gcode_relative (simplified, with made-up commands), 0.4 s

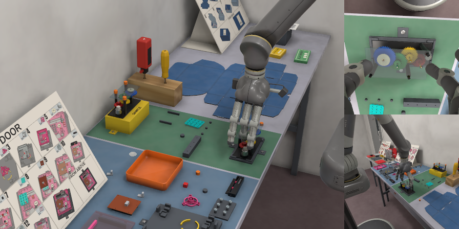R 433 -87 87, 0 0 -100, -7 100 0, 89, tips 0 -61 176, 30 94 177, 0 51 178, -30 95 176. Base. Camera -36 1360 1002, 39 -77 -50, -89 -46 1

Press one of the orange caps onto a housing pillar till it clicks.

G91 G1 X0.3 Y-0.2 Z9.3 A0.0 B0.0 C0.0 S101.8
M100 (thumb) 0.0 -2.4 -0.4
M100 (index) 0.0 17.1 -9.1
M100 (middle) 0.0 9.0 -0.4
M100 (ring) 0.0 17.1 -9.1
